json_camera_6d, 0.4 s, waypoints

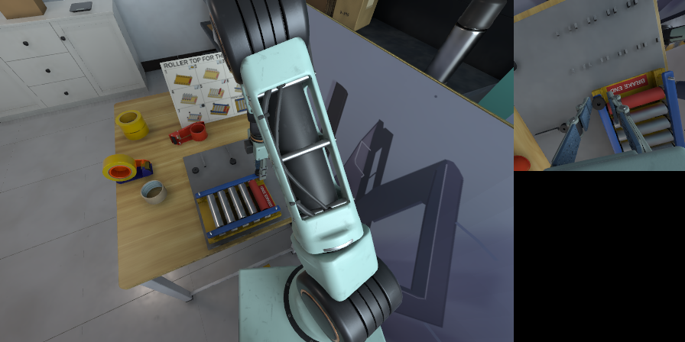R 13 -3 811, 1 59 81, 32 76 -56, 37. Camera 734, 0 -60 -80
{"arm": {"position": [0.013, -0.003, 0.811], "rotation": [0.948, -0.263, 0.178, 0.318, 0.765, -0.561], "gripper": 0.037}}

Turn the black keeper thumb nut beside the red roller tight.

{"arm": {"position": [0.011, -0.004, 0.812], "rotation": [0.286, -0.771, 0.569, 0.958, 0.231, -0.168], "gripper": 0.037}}
